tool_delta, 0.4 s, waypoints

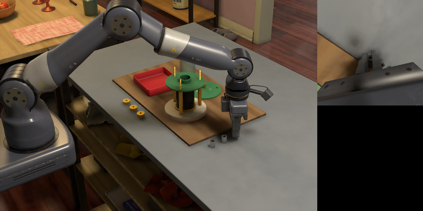R 195 818 1176, 0 100 0, -1 0 -100, 14. Base. Camera 842, -2 52 85, 100 4 0

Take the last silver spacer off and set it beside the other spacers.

R500500505500500500536 B500500500
